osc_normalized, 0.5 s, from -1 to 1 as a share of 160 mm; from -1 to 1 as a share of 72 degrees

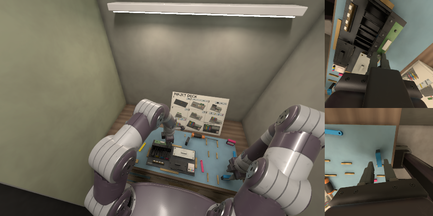R 305 -325 98, 0 0 -100, -99 -16 0, 30. L 437 51 96, 0 1 -100, 96 30 0, 13. Base. Camera 23 13 838, 70 13 -70, 18 -98 0

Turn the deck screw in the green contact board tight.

[0.000, 0.000, 0.000, 0.000, 0.000, 0.000, 0.37, -0.001, 0.002, -0.041, -0.005, -0.001, 0.434, 0.73, 0.000, 0.000, 0.000]
